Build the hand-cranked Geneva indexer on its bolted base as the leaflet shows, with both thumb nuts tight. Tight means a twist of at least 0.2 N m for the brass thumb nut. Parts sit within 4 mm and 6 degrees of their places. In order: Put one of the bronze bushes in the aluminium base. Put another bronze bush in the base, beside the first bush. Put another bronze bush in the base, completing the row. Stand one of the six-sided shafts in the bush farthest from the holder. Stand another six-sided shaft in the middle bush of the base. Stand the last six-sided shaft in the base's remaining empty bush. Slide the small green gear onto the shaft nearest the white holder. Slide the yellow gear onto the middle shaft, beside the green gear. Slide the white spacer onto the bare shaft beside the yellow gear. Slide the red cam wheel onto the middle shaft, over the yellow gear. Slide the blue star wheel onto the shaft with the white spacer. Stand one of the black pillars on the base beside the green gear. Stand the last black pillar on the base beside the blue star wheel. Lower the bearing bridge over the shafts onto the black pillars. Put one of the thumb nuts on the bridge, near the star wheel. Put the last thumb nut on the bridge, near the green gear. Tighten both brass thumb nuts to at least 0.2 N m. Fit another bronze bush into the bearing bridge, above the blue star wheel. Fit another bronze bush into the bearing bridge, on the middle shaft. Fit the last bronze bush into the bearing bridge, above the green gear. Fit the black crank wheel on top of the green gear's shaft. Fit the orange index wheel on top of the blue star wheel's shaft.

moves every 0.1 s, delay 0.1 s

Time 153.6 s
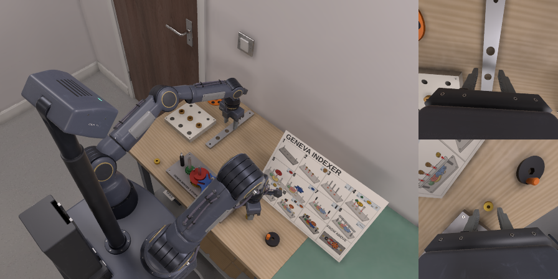C552 R542814402500600500507500400041e521689365 L528817514500600500570500428046e461735479

L500515500500500500460
L499508500500500499460
L499503499500500500460
L499500499500500500500
L499499499500500500466
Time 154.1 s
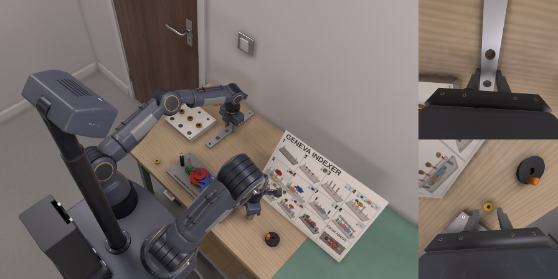C552 R542814402500600500507500400041e521689365 L529823514500600500570500428034e462740479

hold
hold
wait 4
L497488496500503500500
L495478492500506500500
L491474484500511500500
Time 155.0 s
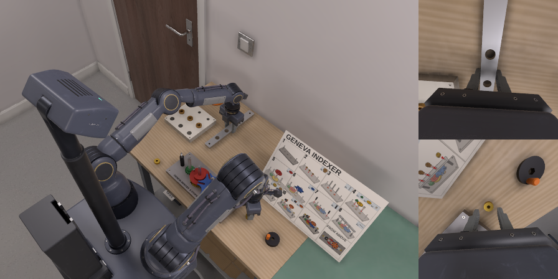C552 R542814402500600500507500400041e521689365 L528821513500600500568500426034e462739479

L487479477500516500500
L485483474500519500500
L485483473500520500500
L485484473500519500500
L485483473500519500500
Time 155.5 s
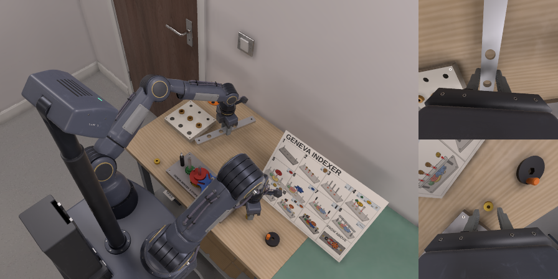C552 R542814402500600500507500400041e521689365 L522811501500600500543500410034e454723479

L484484473500519500500
L485483472499519500500e484482499
L486484473499519500500e485484499
L485484474500519501500e486484498
L485484474500519500500
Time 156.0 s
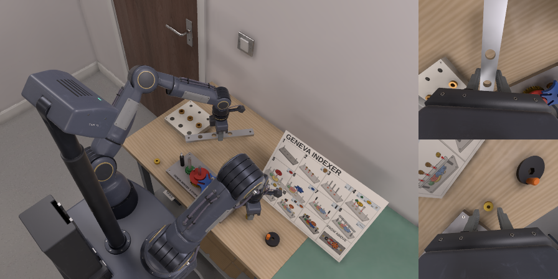C552 R542814402500600500507500400041e521689365 L514804488500600500509500400034e445711477

L485484474500519500500
L485484473500519500500
L485484473500519501500
L486484473500519501500
L486485474500519500500
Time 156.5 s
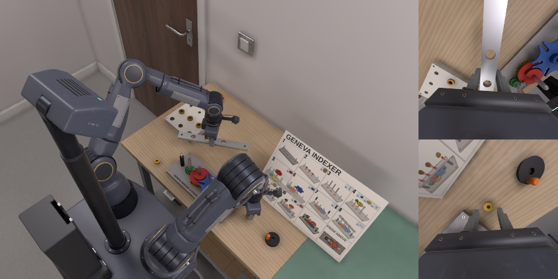C552 R542814402500600500507500400041e522689365 L507796474500600500474500403034e437702475

L485484473500519500500
L485484473499519500500
L485484473499519500500
L485485473500519500500
L486487475500518500500
